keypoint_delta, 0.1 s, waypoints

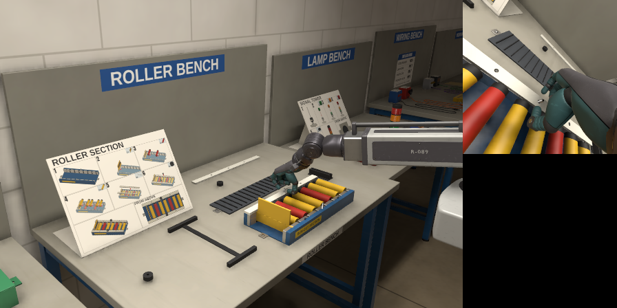R 197 651 1336, 6 100 2, -71 3 70, 14, tips 17 24 104, 17 71 105, 7 35 80, -8 30 72, -18 31 64. Base. Camera 704, 0 35 94, 100 -1 0

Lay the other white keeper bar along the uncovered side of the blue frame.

R500462500497500503503500497t501500500i500500500m500501505r500502505l500501506 B500500500
